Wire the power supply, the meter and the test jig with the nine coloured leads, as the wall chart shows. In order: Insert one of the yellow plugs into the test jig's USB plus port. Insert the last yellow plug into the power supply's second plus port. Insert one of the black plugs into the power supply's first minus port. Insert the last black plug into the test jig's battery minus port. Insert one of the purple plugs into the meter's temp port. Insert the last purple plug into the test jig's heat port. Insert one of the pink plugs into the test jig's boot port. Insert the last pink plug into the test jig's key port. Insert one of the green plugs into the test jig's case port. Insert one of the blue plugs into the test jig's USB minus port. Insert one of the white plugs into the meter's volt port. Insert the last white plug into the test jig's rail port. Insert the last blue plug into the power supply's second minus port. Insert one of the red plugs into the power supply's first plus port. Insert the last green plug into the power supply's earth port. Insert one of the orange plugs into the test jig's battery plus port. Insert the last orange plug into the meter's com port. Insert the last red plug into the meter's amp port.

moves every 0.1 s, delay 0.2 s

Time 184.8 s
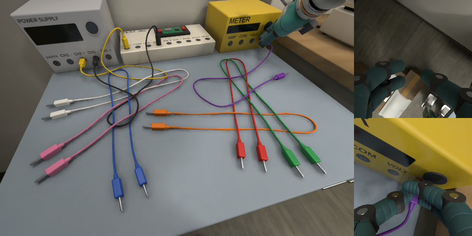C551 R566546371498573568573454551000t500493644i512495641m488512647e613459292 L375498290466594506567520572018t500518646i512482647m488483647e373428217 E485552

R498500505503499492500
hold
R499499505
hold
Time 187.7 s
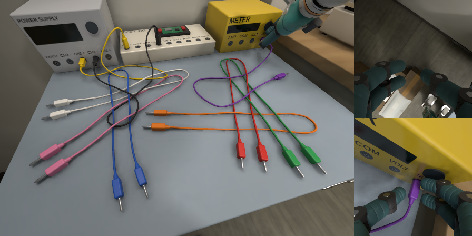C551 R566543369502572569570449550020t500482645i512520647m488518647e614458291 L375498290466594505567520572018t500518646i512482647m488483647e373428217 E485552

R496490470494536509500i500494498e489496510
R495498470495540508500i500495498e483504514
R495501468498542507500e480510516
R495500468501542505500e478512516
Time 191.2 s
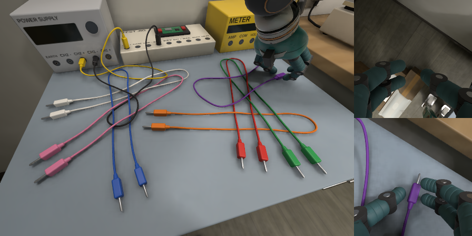C551 R564551335560575528567472431018t500482645i512518646m488517647e594473302 L375498290466594505567520572018t500518646i512482647m488483647e373428217 E485552

R500500500
R501498498t500496502
R501499499
Rt500497501
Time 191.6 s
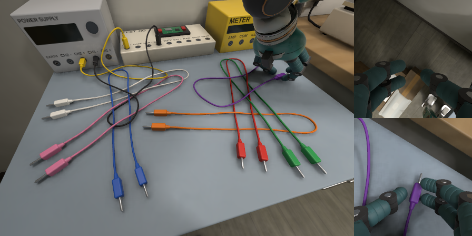C551 R564551335560575528567472431017t500484645i512518646m488517647e594474302 L375498290466594505567520572018t500518646i512482647m488483647e373428217 E485552

Rt500497501
hold
R500500500t500503500i500496500m500495499
R500500499t500505500i500495500m500494500
R501501498t500505500
R501502499t500505500i500495500m500495500
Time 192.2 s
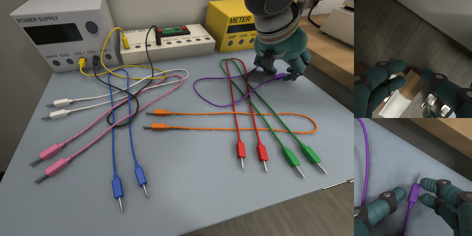C551 R564551335560575528567472431018t500482646i512517646m488517647e594473302 L375498290466594505567520572018t500518646i512482647m488483647e373428217 E485552

R500502500t500505500i500495500m500495500
R500502500t500500499i500495500m500499500
Rt500499500i500495500
Ri500495500
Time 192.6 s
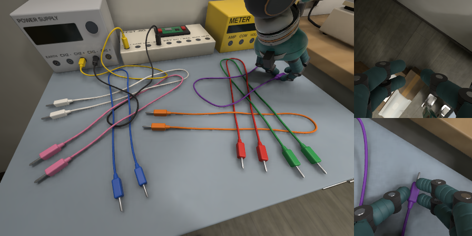C551 R564552335560575528567472431006t500488646i512511647m488512647e594474302 L375498290466594505567520572018t500518646i512482647m488483647e373428217 E485552

Rt500506498i500496498m500493498
Rt500519491i500488493m500484493
R500500500t500529483i500481488m500475487
R500497500t500529481i500481488m500471484
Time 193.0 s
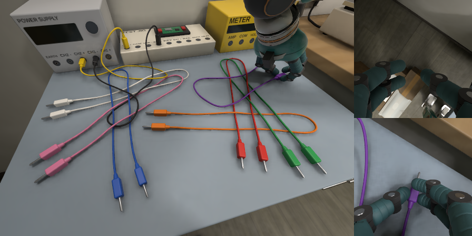C551 R564552335560575528567472431004t500488645i512505646m488512647e594474302 L375498290466594505567520572018t500518646i512482647m488483647e373428217 E485552

R500493500t500525484i500486492m500471485
R500489500t500518490i500492496m500475488
R500488500t500512494i500497499m500479491
R500487500t500509496i500499500m500482492
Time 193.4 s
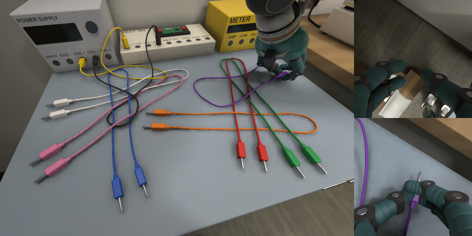C551 R564550334560575527567472431000t500494643i512497641m488513647e594473302 L375498290466594505567520572018t500518646i512482647m488483647e373428217 E485552

R500486500 L500500500
R500488500
R500492500
R500496500
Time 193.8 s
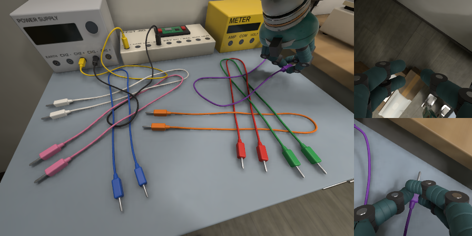C551 R564545334560575528567472431000t500492644i512499643m488513648e596470302 L375498290466594505567520572018t500518646i512482647m488483647e373428217 E485552

hold
hold
R500491501497496499500
R498481502493490497500
